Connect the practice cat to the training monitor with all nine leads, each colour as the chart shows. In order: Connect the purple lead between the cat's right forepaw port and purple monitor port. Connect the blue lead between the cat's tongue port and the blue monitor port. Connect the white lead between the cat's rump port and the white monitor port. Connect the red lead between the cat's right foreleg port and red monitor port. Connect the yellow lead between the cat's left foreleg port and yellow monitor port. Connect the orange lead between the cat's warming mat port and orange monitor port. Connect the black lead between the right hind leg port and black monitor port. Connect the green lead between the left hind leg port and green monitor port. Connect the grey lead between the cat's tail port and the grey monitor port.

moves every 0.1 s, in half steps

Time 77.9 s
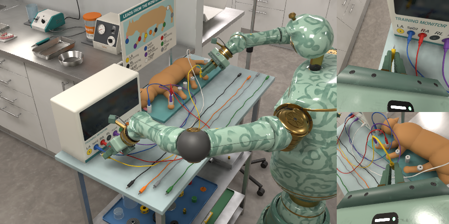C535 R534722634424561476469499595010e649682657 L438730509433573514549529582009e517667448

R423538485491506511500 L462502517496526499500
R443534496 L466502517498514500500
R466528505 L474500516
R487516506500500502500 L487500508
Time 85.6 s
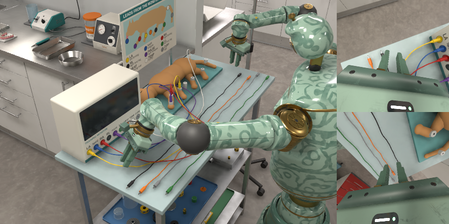C535 R578717655499599517431487571021e650656654 L458728495450581470455505589021e516662451

R556508543522488469500 L531504475507464495500
R559512546524488468500 L533504475508464497500
R559518548524488468500e500494498 L533506473508464497500
R560528550522488469500e500506502 L534508471508464497500
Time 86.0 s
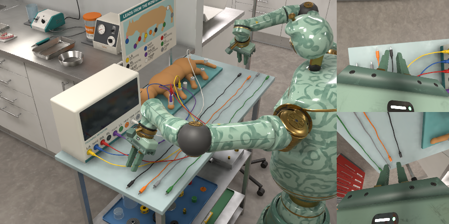C535 R590721665518593533423493563021e651654653 L465729490461585464434501575021e517662449

R560540552522488469500 L536512471507464495500
R553552547520488473500 L536514471507466495500
R540564537517490477500 L534518471506468497500
R525562523512494484500 L529522476504476497500
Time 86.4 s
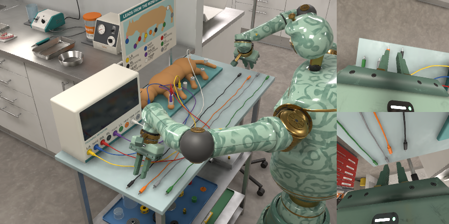C535 R600733674531583546418500557021e650657654 L472733484473588461418500557021e518664445

R512548512 L520524485
R505528503 L511518492
hold
L502502498
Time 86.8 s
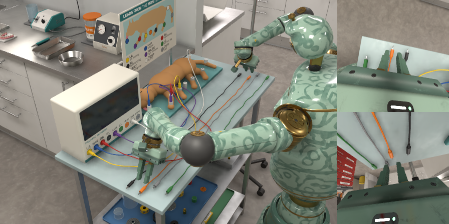C535 R601738674532582547417500556021e648660654 L474736483474588460416500555021e519666444

hold
hold
R502500500
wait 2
R500502500500500500497 L500502500502500500497
R502516500 L500516500
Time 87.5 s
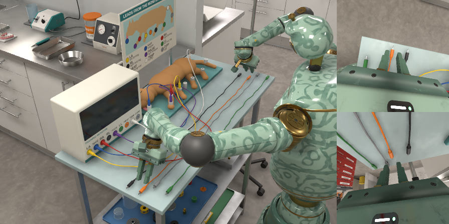C535 R601738675532582547417500556021e648660655 L474736483474588461417500555021e519666443

R502532500 L500532498500498500500
R502538500 L498538500
R500536500 L500534500
R500526498 L502524500
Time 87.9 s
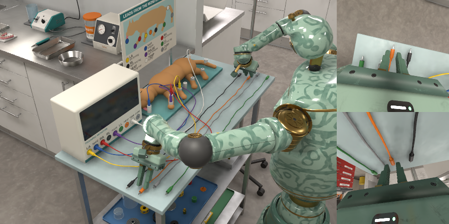C535 R601745675533582547417500556018e646664655 L473744483475588460416500554018e518669445

R500516498 L502516498
R500508500 L500508500
L500504500
hold
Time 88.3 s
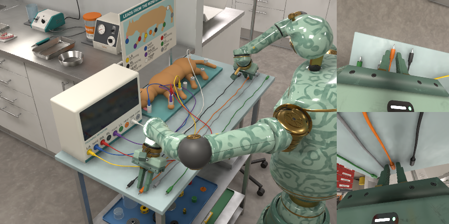C535 R601748675532582548417500556018e645665655 L473746483474588460416500554018e517670445

hold
R502500498500500500482 L502500500500500500482
hold
hold
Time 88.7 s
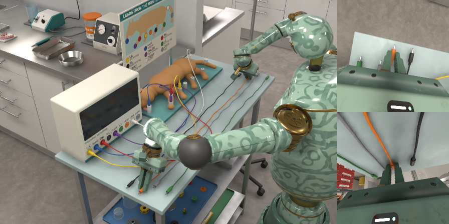C535 R601748674532582548417500556010e645665655 L473746482474588460416500554010e517670445

hold
hold
hold
R500484500 L500484500
R500466498 L500470502502502500500
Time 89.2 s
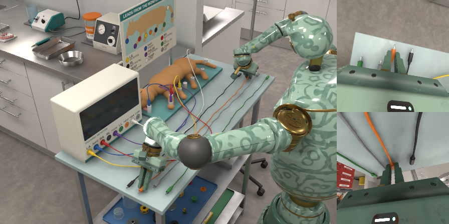C535 R601746674532582547417500556010e645665655 L473744483474588461416500554010e517670445

R493446491495502507500 L502462516502512500500
R485436482490506514500 L504464532500522500500
R477434477485510520500 L502468546498530500500
R468440474482512527500 L502476554500534500500
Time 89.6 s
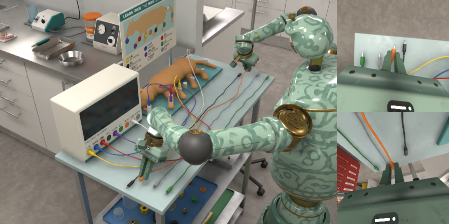C535 R598735671526587541420496559010e651660655 L474738489469588465425500566010e518666446

R464448471478512529500 L500482557502536500500
R462456471478512529500 L499486553502536500500
R458464472478512529500 L497488551500536500500
R458470472478512529500 L497490549500536500500
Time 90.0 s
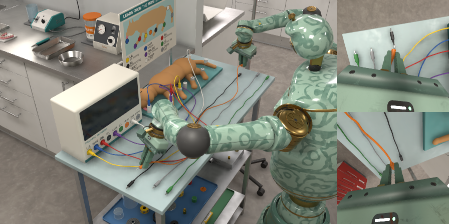C535 R588724664507597523428489569010e656660655 L473734501460588475447500585010e516664450

R458474472478512529500 L496492547502536500500
R458476474478512529500 L498492545502536500500
R456480474478512531500 L498494545502536500500
R456484474476512532500 L498494547502536500500
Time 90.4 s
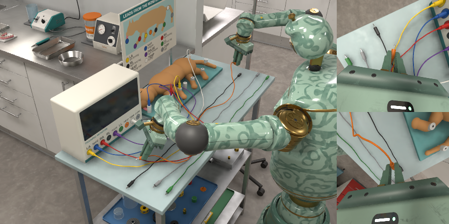C535 R580720659490599509436486576010e658663655 L473733510455588485468500595010e515664453

R456486474478512529500 L496494545502536500500
R454488474478512529500 L496494545502536500500
R452490474478512531500 L496496545502536500500
R452492476478512531500 L496496545500536500500
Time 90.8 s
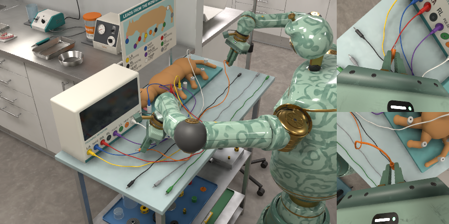C535 R569717654466594494448486584010e660667656 L471732521453588499497500600010e515664455

R452496476478510529500 L494496545500536500500
R448498475478512529500 L495496547502536500500
R446500475478512531500 L495498547502536500500
R444502476478512531500 L495496549502534500500
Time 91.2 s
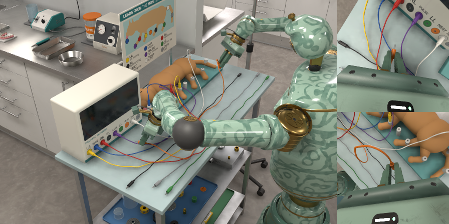C535 R557717649446583484458490590010e660672657 L470731531455588511524500597010e514664458

R440506478476512532500 L493496551502536500500
R437510481478512531500 L491498554502536500500
R431516481478512531500 L490500556502536500500
R425524484478512529500 L486500560502534500500
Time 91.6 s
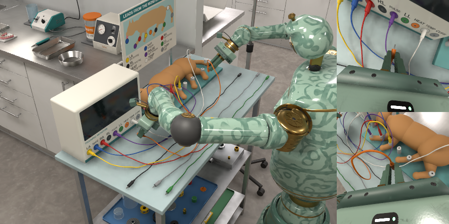C535 R545719645430568478467496594010e656678657 L468731541458588521545500589010e512665464

R424534492483508523500e453532498 L483500565502530502500
R430540502492506515500 L479502564502522502500
R449536507 L478504547
R469526508 L482504529500504500500
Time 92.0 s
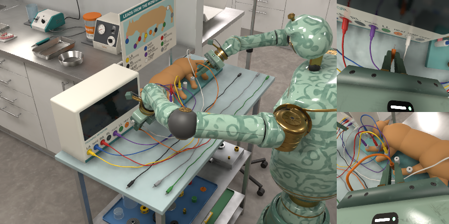C535 R530727646422558477471500596010e646684656 L463732554462588528559500581010e511668474

R487512506500500502500 L492500513
L499498504
R502500500500500500500
R502500498
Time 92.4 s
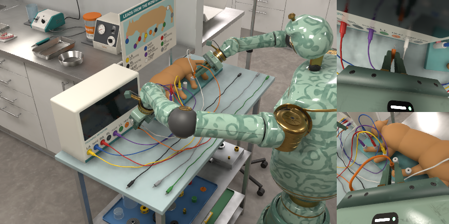C535 R529728646421557477471500596010e644685656 L462732556462588528560500580010e510668476

hold
hold
hold
hold
R481504497 L494504503
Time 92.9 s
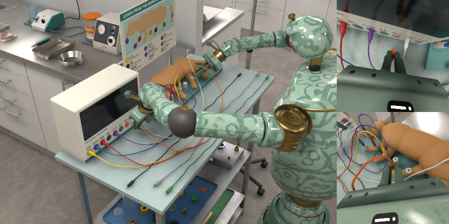C535 R529728646422558477471500596010e644685656 L462732555462588528560500580010e510668476

R461506493 L489510508
R451506493 L487516510
R455504494 L487514510
R469502496 L489508508
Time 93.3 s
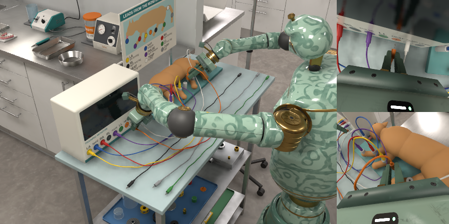C535 R520729645422558476471500596010e635687654 L460735557462588528560500580010e510670479

R486502498 L489502508
R496506499 L489500508
R500510500 L489498510
R500512500 L489498510
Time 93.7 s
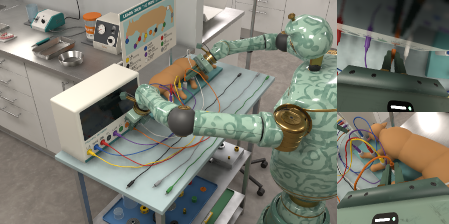C535 R518731645422558477471500596010e633688653 L457735559462588528560500580010e510671482

R500514498 L491498507
L493500505
hold
L496500503502502502500
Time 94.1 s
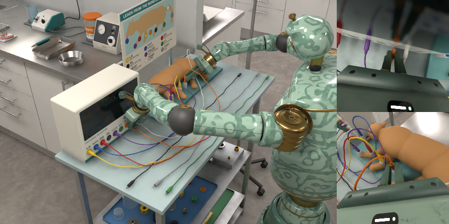C535 R518732645421557477472499596010e633689653 L456735560462589528559500580010e510672484

hold
hold
R502510498 L495500505
R502518498 L489500508
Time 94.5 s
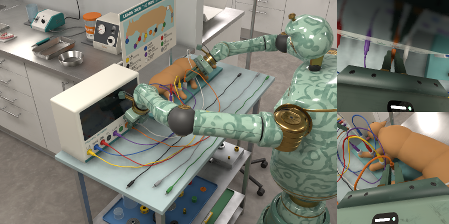C535 R518732645421557477472499596010e633689653 L456735560462588528560500580010e510672484

R500526498 L485500510
R500530498 L484500512
R500532498 L482500513
R500528498 L484500512
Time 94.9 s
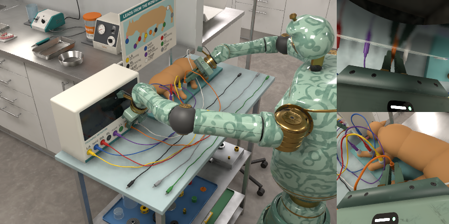C535 R518734645420556478472498596010e633691653 L455735561463589528560500580010e510673486

L487500510
hold
hold
R500510498 L494500503
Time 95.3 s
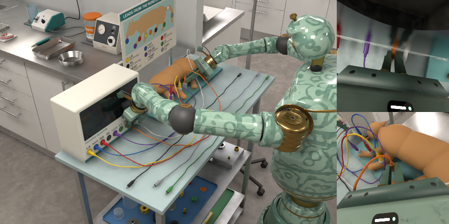C535 R518734645420555477472498596010e633691653 L455735561463589528560500580010e510673487

R500496498 L501500496
R502492498 L503500495
R502492498
hold
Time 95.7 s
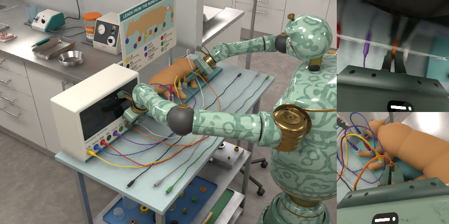C535 R518734645422558477471500596010e632690653 L455735561462588529560500580010e510672484

L504500497
R502498498
hold
hold
R502498498500500500500
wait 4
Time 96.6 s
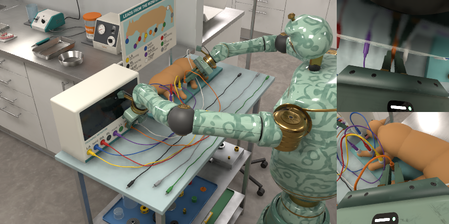C535 R518734645422558477472499596010e632689653 L455735561462588529560500580010e510672484

R502498498500500500511 L505500495500500498511
hold
L502496498
R508492503 L504490497
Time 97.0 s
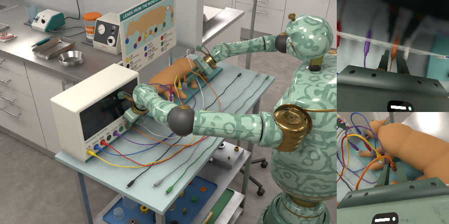C535 R518734644422558477471499596021e632689653 L455735560462588529560499580021e510672484

R521482507 L509478493
R541472502502498498500 L518468481498494500500
R560468494505496493500 L528464468498488500500
R570466492512492486500 L528468454498478502500
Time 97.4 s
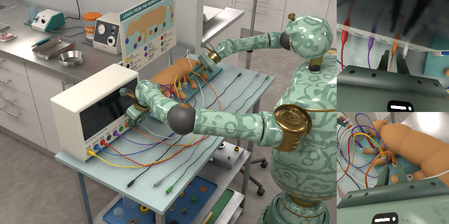C535 R525729645423560477470499596021e639685655 L459730557461588527557500582021e510668479

R576468493517490477500 L522478442498470502500
R575470500520488471500 L516486441498466502500
R570476506522488469500 L510492444498464502500
R564478513522486469500 L507494447498462502500
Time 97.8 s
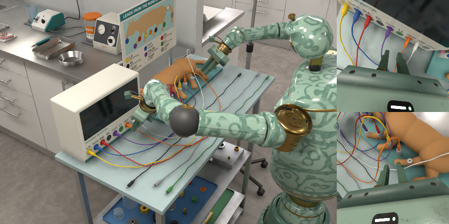C535 R541723645437575481462492592021e648676657 L462726545454587517536501593021e512663471

R563482517522488471500 L505496449498462502500
R560484522522488471500 L505496451498464502500
R556484524522488469500 L505498451498464502500
R552488525522486469500 L502498453498464502500
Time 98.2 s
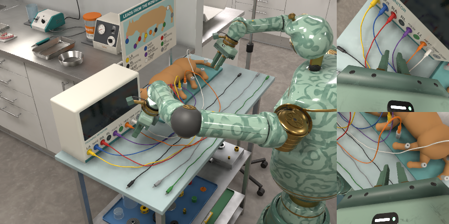C535 R552720649453587488453487588021e650668656 L463726536450587505513501599021e512661467

R550490527522486469500 L502500453498464502500
R549492530522488469500 L502500453496464503500
R547492532522488471500 L502500453498464502500
R547496534524488470500 L500502456498464502500
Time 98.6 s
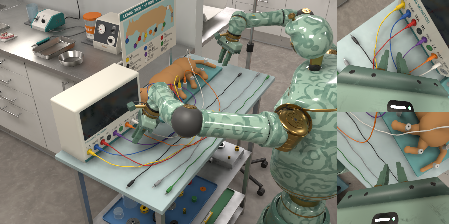C535 R562718654474596499443486581021e649662655 L464726526449586491486502599021e513660466

R545498534524488468500e484466490 L502504455498464502500
R545500536522488469500e484462488 L500504456498464502500
R544502538522488471500e486470490 L500504454498464502500
R544504540524488470500 L499504452498462502500
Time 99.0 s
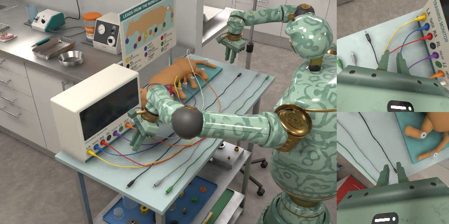C535 R573718663496599515432487572021e647656653 L464727516453585477458502591021e513660465

R544508542524488470500 L499504452499462504500
R543514545522488469500e485494496 L499506452497464505500
R543520545522488469500e488504500 L499506450496466503500
R541530547522488471500e488510502 L499510448498464502500
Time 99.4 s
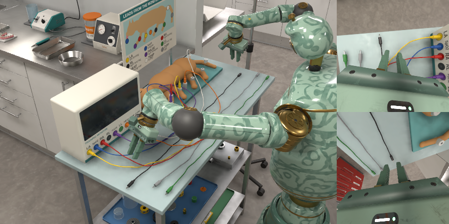C535 R582721672515594530423492564021e645654652 L463729505459584464435501576021e513660463

R539540547524488470500e482522504 L498512444498464502500
R532552540522488473500e476524503 L498516444498466502500
R525564531519490477500 L496520444500470502500
R517560520512494484500 L498524454500478502500
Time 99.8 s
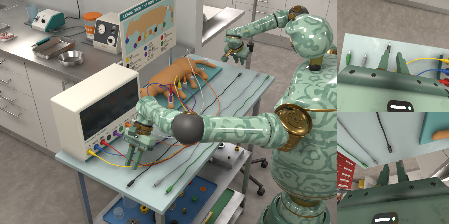C535 R589731681529584546417498556021e640659653 L463732494468583455418500558021e513663460

R509544509 L500524468
R504526501 L500516484
L501508494
hold
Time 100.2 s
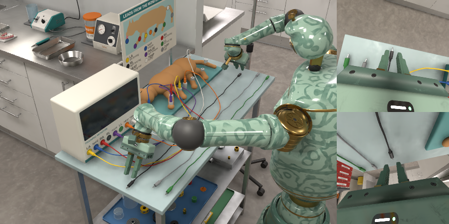C535 R590738682532582548417500555021e638662654 L462736489470583453416500554021e514665458

R500498500
hold
hold
R500516500 L500514500
R500534502502500498500 L500532500
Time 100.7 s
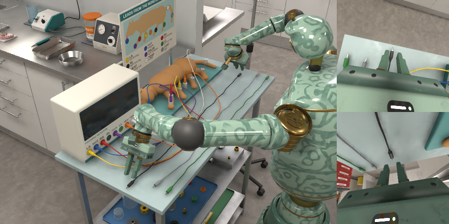C535 R590739682531582548417500555021e638663654 L462737489469583453416500554021e513665458

R498540502 L500538500
R498534500 L500534500
R502524498 L502524500
R502516498 L502514500
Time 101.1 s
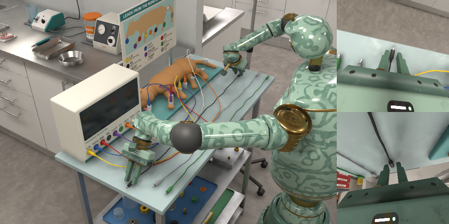C535 R590746682532581548417500555021e636667654 L462744489470583453416500554021e512669460

R502508500 L502508500
R500504500
hold
hold
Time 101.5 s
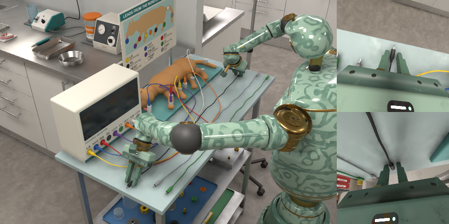C535 R590748682532581548417500555021e635668654 L462746489469583453416500554021e512670460

R502498500500500500479 L500498498500500500478
L500500498
hold
hold
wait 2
